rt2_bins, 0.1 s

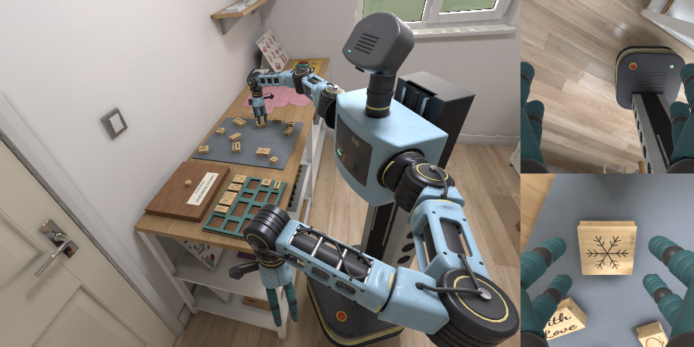R 252 -757 60, 0 0 -100, -2 100 0, 64, tips 18 -40 131, 19 40 131, -19 40 131, -19 -40 131. L 431 285 181, 0 0 -100, 0 -100 0, 112, tips 19 66 131, 19 -66 131, -19 -66 131, -19 66 131. Base. Camera 464 582 777, -9 -77 -64, -97 22 -12

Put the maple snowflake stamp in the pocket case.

0 128 127 123 128 129 127 107 128 128 128 128 128 128 128 128 128 128 128 128 128 128 128 128 128 128 0 128 128 128 128 128 128 128 128 128 128 128 128 128 128 128
